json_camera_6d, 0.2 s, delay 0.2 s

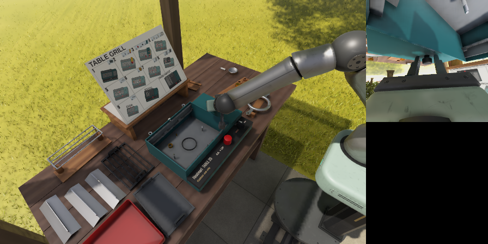R 157 -77 933, 0 -4 100, -100 9 0, 36. Base. Camera 775, -7 -66 -75
{"arm": {"position": [0.157, -0.077, 0.933], "rotation": [0.094, 0.995, 0.045, -0.996, 0.094, 0.002], "gripper": 0.036}, "base": [0.000, 0.000, 0.000]}

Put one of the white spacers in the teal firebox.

{"arm": {"position": [0.160, -0.077, 0.897], "rotation": [0.084, 0.996, 0.028, -0.996, 0.084, 0.018], "gripper": 0.036}, "base": [0.000, 0.000, 0.000]}
